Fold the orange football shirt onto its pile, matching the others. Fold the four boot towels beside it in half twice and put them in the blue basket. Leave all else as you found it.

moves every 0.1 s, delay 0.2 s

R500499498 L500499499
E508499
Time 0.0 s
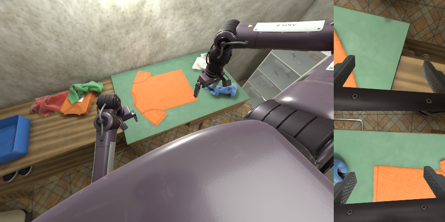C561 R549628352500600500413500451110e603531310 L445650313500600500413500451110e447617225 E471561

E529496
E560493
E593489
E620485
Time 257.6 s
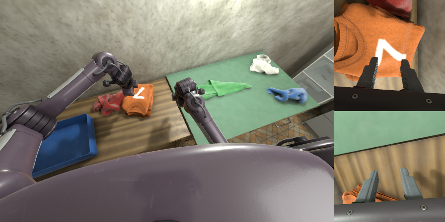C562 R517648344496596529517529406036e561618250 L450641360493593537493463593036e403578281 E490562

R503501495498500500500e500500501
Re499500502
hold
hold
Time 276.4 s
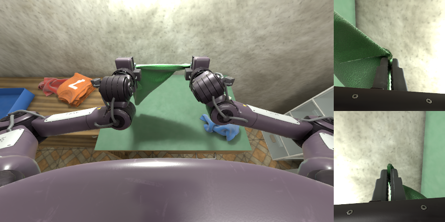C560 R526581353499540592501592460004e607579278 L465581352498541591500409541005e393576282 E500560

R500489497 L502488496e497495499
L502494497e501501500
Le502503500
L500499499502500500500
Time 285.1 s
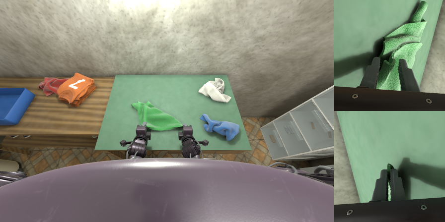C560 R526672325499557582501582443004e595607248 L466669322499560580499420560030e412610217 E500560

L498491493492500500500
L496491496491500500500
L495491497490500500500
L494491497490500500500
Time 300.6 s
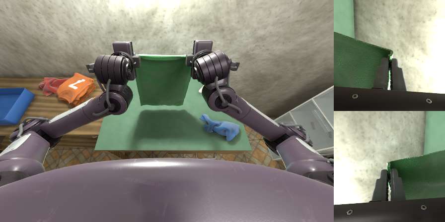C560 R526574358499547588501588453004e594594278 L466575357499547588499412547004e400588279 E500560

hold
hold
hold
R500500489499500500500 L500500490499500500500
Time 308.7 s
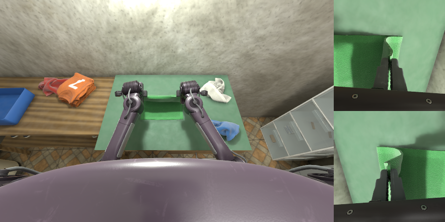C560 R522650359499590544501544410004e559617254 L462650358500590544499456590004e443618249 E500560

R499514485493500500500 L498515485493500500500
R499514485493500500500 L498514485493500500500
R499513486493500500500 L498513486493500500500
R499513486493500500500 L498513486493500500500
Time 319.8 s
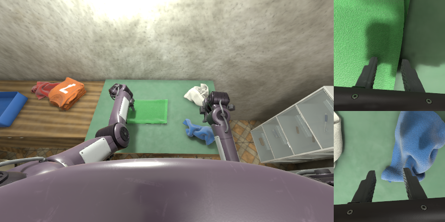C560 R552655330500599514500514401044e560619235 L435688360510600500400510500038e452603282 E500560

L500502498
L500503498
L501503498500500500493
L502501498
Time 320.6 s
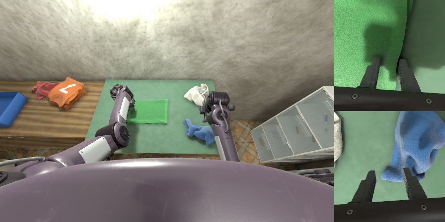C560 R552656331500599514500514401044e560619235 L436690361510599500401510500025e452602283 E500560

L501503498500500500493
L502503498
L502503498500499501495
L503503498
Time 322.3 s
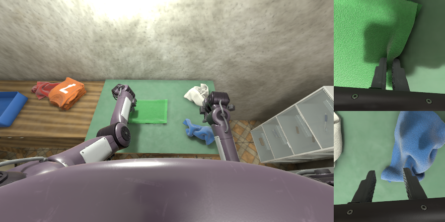C560 R552655330500599514500514401044e560619235 L438689361510599500401510500008e452604281 E500560

Le490507491
Le490506493
Le489504494
Le489503496
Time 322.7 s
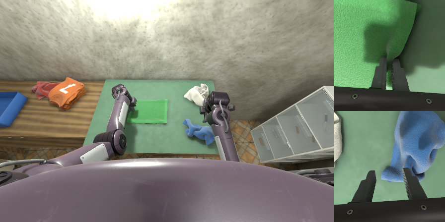C560 R552655330500599514500514401044e560619235 L438689361510599500401510500008e448607276 E500560

Le489502498
Le488501499
Le488499501
L501499498
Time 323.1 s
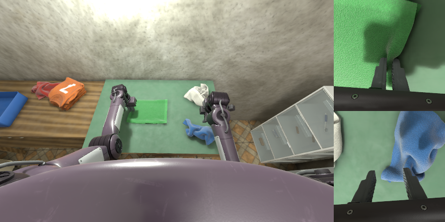C560 R552655330500599514500514401044e560619235 L438689361510599500401510500008e443609274 E500560

L503497497
L505493497501500501500
L506489498
L506487498501500501500
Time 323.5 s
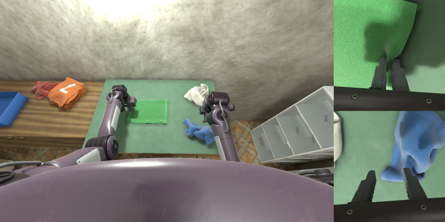C560 R552656330500599514500514401044e560619234 L439687360510599501401510500008e442610272 E500560

L506485499
L507486499501500500500
L507485499502500500500
L509485499502500501500
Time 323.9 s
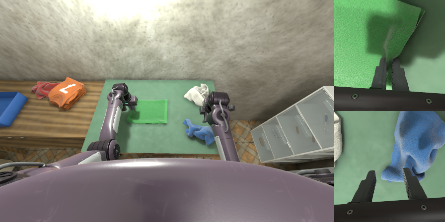C560 R552655330500599514500514401044e560619234 L441682360509600502400509500008e444611270 E500560

L511485499501500502500
L512486499501500502500
L514486499
L516486498502500501500
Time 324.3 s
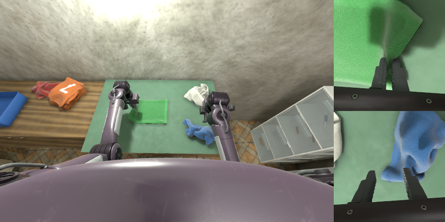C560 R552656330500599514500514401044e560619234 L446675360507600504400507500008e446612267 E500560

L517488499502500502500
L518490498501500502500
L519491499501500502500
L520493499501500502500
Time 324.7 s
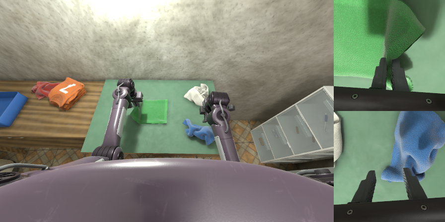C560 R552656330500599514500514401044e560619235 L454670360505600506400505500008e447613266 E500560

L521494499501500502500
L521495499501500503500
L521496498501500503500
L521498498501500502500
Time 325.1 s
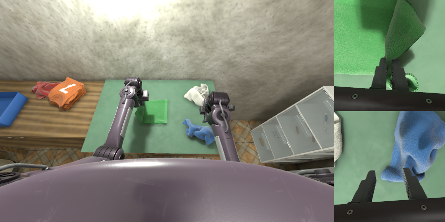C560 R552656330500599514500514401044e560619234 L463668360502600508400502500008e448613266 E500560

L521500499500500502500
L521502499499500503500
L521504499499500503500
L520506499499500502500
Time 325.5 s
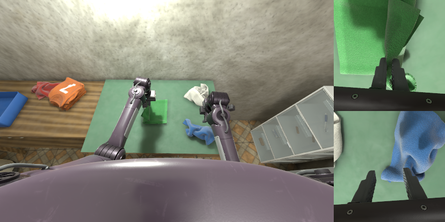C560 R552656330500599514500514401044e560619235 L472668360498600508400498500008e449612268 E500560

L518507498499500502500
L517508498499500502500
L516508498499500502500
L514508499499500502500
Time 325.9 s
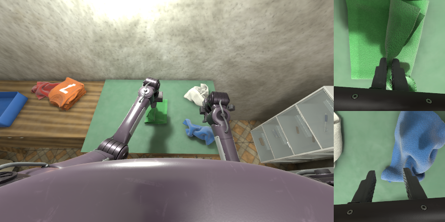C560 R552656330500599514500514401044e560619234 L480671360495600506400495500008e452610271 E500560

L512509499499500502500e505493512
L511510499
L509510499499500501500
L509511498499500501500
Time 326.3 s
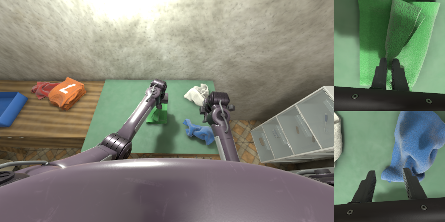C560 R552655330500599514500514401044e560619234 L487676359492600504400492500008e454607275 E500560

L508511498499500501500
L506510498499500501500
L505509499499500501500
L503507499
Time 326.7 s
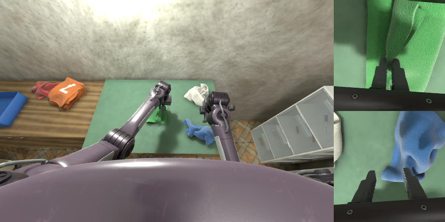C560 R552655330500599514500514401044e560619234 L490681359490600502400490500008e458604278 E500560

L501502499
hold
hold
hold
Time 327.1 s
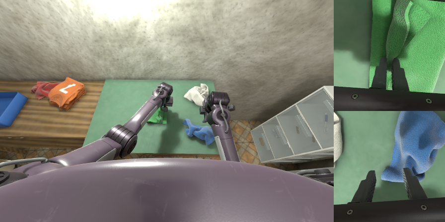C560 R552655330500599514500514401044e560619234 L491683359490599502401490501008e459603280 E500560

hold
L502499499500500500510
L505499499500499499521
L507498499500499498500
L506498498
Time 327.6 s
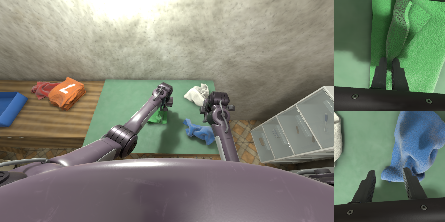C560 R552655330500599514500514401044e560619234 L493683359491600502400491500008e460603280 E500560

Le499496505
L500499499
L499499500500500499510
L502499499e499497505
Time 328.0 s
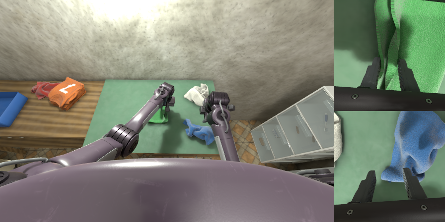C560 R552655330500599514500514401044e560619234 L494683359491600501400491500029e459602281 E500560

L505498498500500498511e500497505
L506498499500500498500
L507499498500500498510
L506499498500500498500
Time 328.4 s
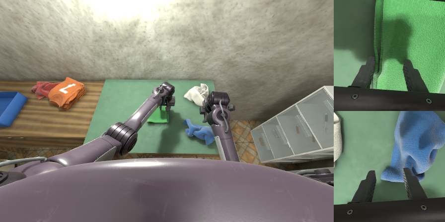C560 R552655330500599514500514401044e560619234 L497683359494600501400494500050e460601282 E500560

L506498499
L503498499501500499500
hold
hold
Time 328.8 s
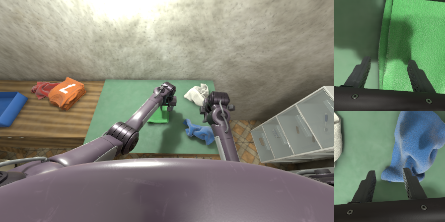C560 R552655330500599514500514401044e560619234 L499682359496600501400496500060e461601282 E500560

hold
hold
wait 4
L497493498500500499500
L495487498500500498500
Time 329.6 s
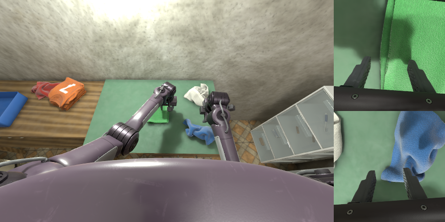C560 R552655330500599514500514401044e560619234 L499682359496600502400496500060e460601281 E500560

L493485499500500497500
L491487499499500497500
L488491499500500497500
L486496500500500497492
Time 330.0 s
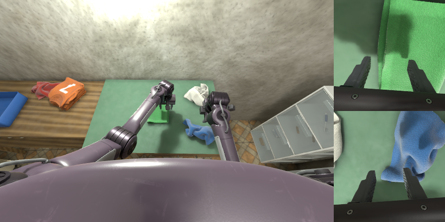C560 R552655330500599514500514401044e560619234 L496676359500600501400500500060e458604278 E500560

L483498499500500497500
L480498500500500496500
L477499499500500496500
L476499500500500496500
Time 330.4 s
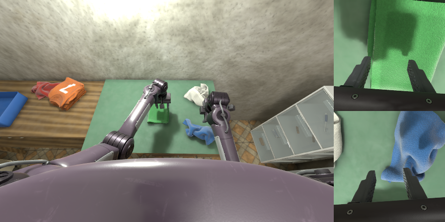C560 R552655330500599514500514401044e560619234 L489676359505600501400505500060e455607275 E500560

L476499500500500497500
L477499500500500497500
L479500500500500496500
L482501500500500496500
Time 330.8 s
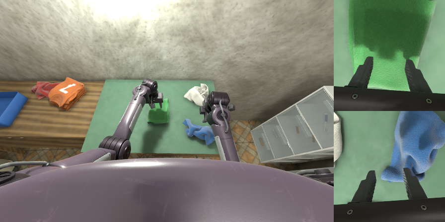C560 R552655330500599514500514401044e560619234 L478676360511599501401511500052e452609272 E500560

L485504499499500497500
L487507499499500497500
L488508499
L491508499500500498500
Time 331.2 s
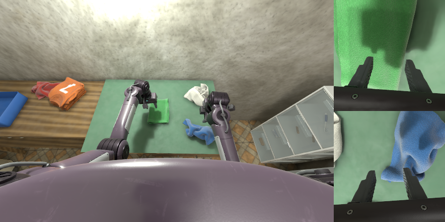C560 R552655330500599514500514401044e560619234 L472678360516599500401516499052e451610272 E500560

L495504499
L498500499
hold
hold
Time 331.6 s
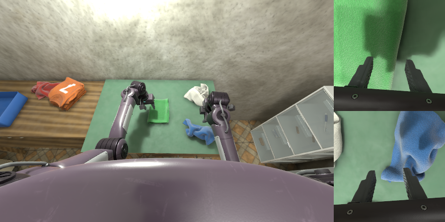C560 R552655330500599514500514401044e560619234 L470680360518598500402518500052e450610272 E500560

L501503499
L502507500
L503508500
L503508499
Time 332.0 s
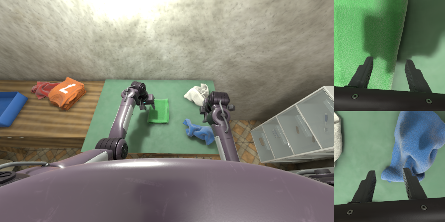C560 R552655330500599514500514401044e560619234 L470682360518598500402518499052e450609273 E500560

L503508499
L503507499
L502504499500500500500
hold
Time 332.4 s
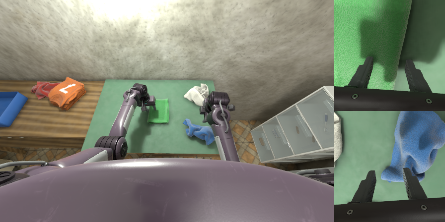C560 R552655330500599514500514401044e560619234 L472686360518598500402518499052e450609274 E500560

hold
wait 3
L501499499
hold
L501498499
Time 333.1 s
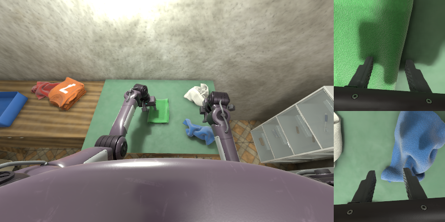C560 R552655330500599514500514401044e560619234 L472686360518598500402518500052e450608274 E500560

hold
L500499499
hold
L500501499
L500502499
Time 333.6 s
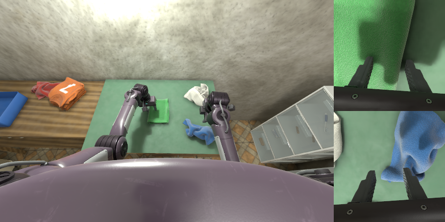C560 R552655330500599514500514401044e560619234 L472686360518598500402518500052e450608274 E500560

L500503499
L500503499
L501503498
L501502498500500500493
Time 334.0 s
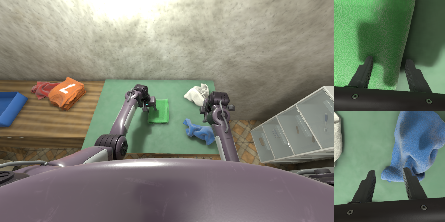C560 R552655330500599514500514401044e560619234 L472688360518598500402518500052e450608275 E500560

L502502498
L503501499500500500486
L503500499
L504500499500500500481
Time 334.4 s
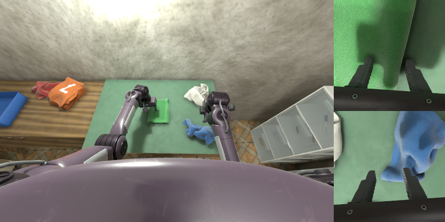C560 R552655330500599514500514401044e560619235 L474688360518598500402518500042e450608275 E500560

L502500499
L502501498500500500490
L503502498500500500490
L501503498500500501492
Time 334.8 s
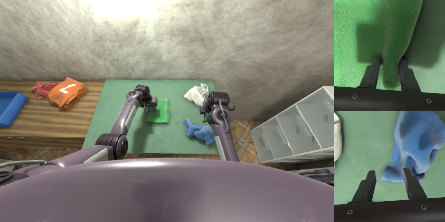C560 R552655330500599514500514401044e560619235 L475688361518598500402518500021e451608276 E500560

L502502498
L502502498500500500492
L503503498
L503503498499500500493
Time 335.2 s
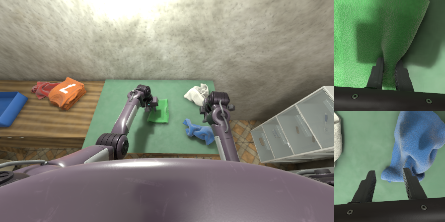C560 R552655331500599514500514401044e560619235 L476688361518598500402518500014e451607276 E500560

L504503498499500500493
L504503498500500500493
L503503498500500500493
L502503497500500500494
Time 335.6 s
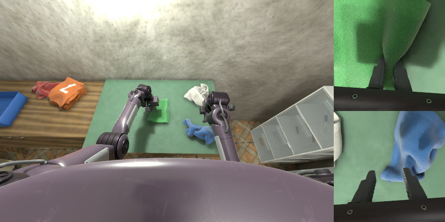C560 R552655331500599514500514401044e560619235 L477687361518598500402518500012e452607277 E500560

hold
hold
hold
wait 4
L500499499
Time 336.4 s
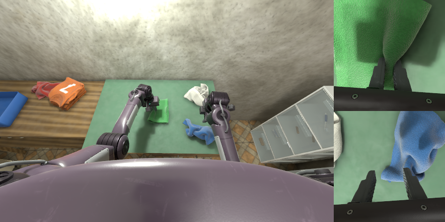C560 R552655331500599514500514401044e560619235 L477687361517598500402517500012e452607276 E500560

Le493495509
Le488493513
Le488492513
Le489491514
Le489490515
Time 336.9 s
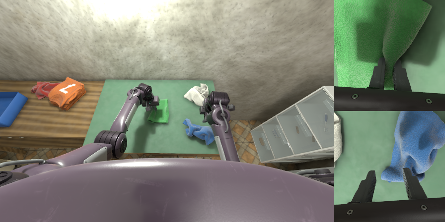C560 R552655330500599514500514401044e560619235 L477687361517598500402517500012e448605279 E500560

Le490489515
Le492487516
Le492486516
Le494486516
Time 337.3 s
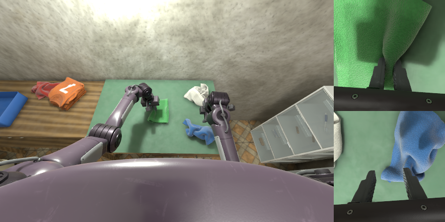C560 R552655330500599514500514401044e560619235 L477687361517598500402517500012e443601285 E500560

Le495485516
Le497485516
Le499485515
Le501485514
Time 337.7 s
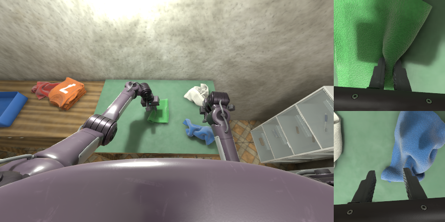C560 R552655330500599514500514401044e560619235 L477687361518598500402518501012e440596290 E500560

Le503485513
L499501498e504486512
Le505487511
Le506488509
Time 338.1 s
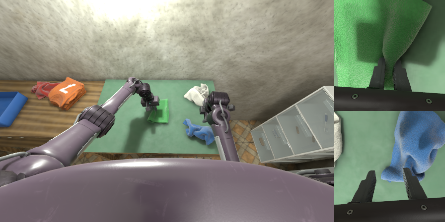C560 R552655330500599514500514401044e560619235 L477687361518598500402518500012e440591295 E500560

Le506489508
Le506489508
hold
L499500498e507491506
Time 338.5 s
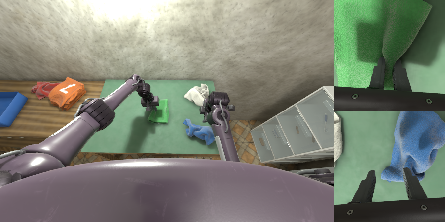C560 R552655330500599514500514401044e560619235 L477687361518598500402518500012e441586299 E500560

L500499497e504492505
L502496496e498497502
L504493496500499499500
L504488496
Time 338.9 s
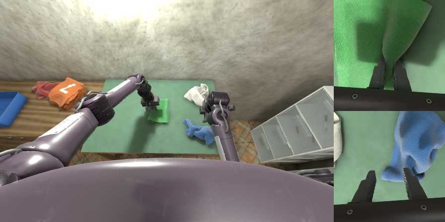C560 R552656330500599514500514401044e560619234 L478687361518598500402518500012e440584300 E500560

L504484497
L505483497500500498500
L504482497
L503480497500500498500
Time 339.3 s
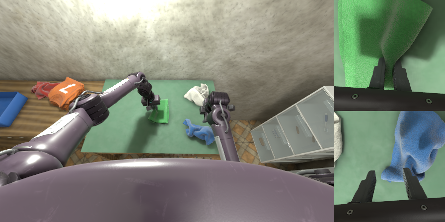C560 R552655330500599514500514401044e560619234 L480682360519598500402519500012e435583299 E500560

L502479497e489492503
L501479496500499498500
L501478495
L500477495501499498500
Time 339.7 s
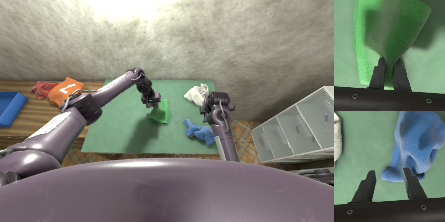C560 R552655330500599514500514401044e560619234 L481673359521598500402521500012e428581300 E500560

L500476495
L500477495501500499500
L500477495501500498500
L499479493501500498500
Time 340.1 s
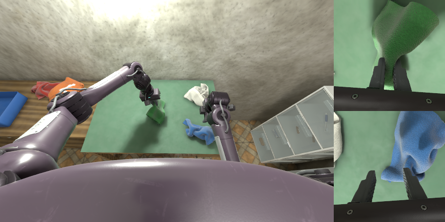C560 R552655330500599514500514401044e560619234 L481662357523597502403523500012e422580299 E500560

L499481492e488494498
L498482491501499499500e488490500
L496483490e486487500
L494484489500500499500e484486499
